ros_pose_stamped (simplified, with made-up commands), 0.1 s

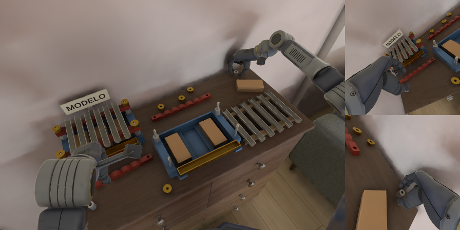R 637 -395 926, 11 5 -99, 91 41 12, 27, tips 15 26 125, 24 68 125, 6 68 125, -10 40 66, -22 39 59. L 414 281 1093, 0 0 -100, -99 11 0, 31, tips 15 -23 124, 24 -70 125, 7 -70 125, -10 -41 66, -22 -39 59. Base. Camera 115 224 1588, 56 -28 -78, -53 -85 -7
right_pose: {position: {x: 0.6366, y: -0.3949, z: 0.9257}, orientation: {x: 0.543, y: 0.838, z: 0.051, w: 0.032}}
right_gripper: {position: 0.0268}
right_thumb: {thumb_x: 0.0148, thumb_y: 0.0260, thumb_z: 0.1245}
right_index: {index_x: 0.0240, index_y: 0.0678, index_z: 0.1252}
right_middle: {middle_x: 0.0062, middle_y: 0.0678, middle_z: 0.1250}
right_ring: {ring_x: -0.0103, ring_y: 0.0403, ring_z: 0.0657}
right_little: {little_x: -0.0217, little_y: 0.0388, little_z: 0.0592}
left_pose: {position: {x: 0.4141, y: 0.2807, z: 1.0928}, orientation: {x: 0.668, y: -0.744, z: 0.000, w: 0.000}}
left_gripper: {position: 0.0313}
left_thumb: {thumb_x: 0.0153, thumb_y: -0.0234, thumb_z: 0.1243}
left_index: {index_x: 0.0241, index_y: -0.0696, index_z: 0.1253}
left_middle: {middle_x: 0.0067, middle_y: -0.0698, middle_z: 0.1254}
left_ring: {ring_x: -0.0103, ring_y: -0.0406, ring_z: 0.0661}
left_little: {little_x: -0.0217, little_y: -0.0386, little_z: 0.0593}
base: {forward: 0.0000, left: 0.0000, turn_left: 0.000}

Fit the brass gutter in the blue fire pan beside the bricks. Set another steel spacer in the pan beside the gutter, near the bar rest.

right_pose: {position: {x: 0.6363, y: -0.3949, z: 0.9224}, orientation: {x: 0.543, y: 0.838, z: 0.052, w: 0.032}}
right_gripper: {position: 0.0267}
right_thumb: {thumb_x: 0.0147, thumb_y: 0.0264, thumb_z: 0.1244}
right_index: {index_x: 0.0240, index_y: 0.0679, index_z: 0.1252}
right_middle: {middle_x: 0.0062, middle_y: 0.0676, middle_z: 0.1255}
right_ring: {ring_x: -0.0104, ring_y: 0.0402, ring_z: 0.0658}
right_little: {little_x: -0.0213, little_y: 0.0390, little_z: 0.0584}
left_pose: {position: {x: 0.4138, y: 0.2810, z: 1.0928}, orientation: {x: 0.668, y: -0.744, z: 0.000, w: 0.000}}
left_gripper: {position: 0.0311}
left_thumb: {thumb_x: 0.0154, thumb_y: -0.0236, thumb_z: 0.1243}
left_index: {index_x: 0.0240, index_y: -0.0691, index_z: 0.1253}
left_middle: {middle_x: 0.0066, middle_y: -0.0691, middle_z: 0.1253}
left_ring: {ring_x: -0.0103, ring_y: -0.0407, ring_z: 0.0659}
left_little: {little_x: -0.0210, little_y: -0.0387, little_z: 0.0588}
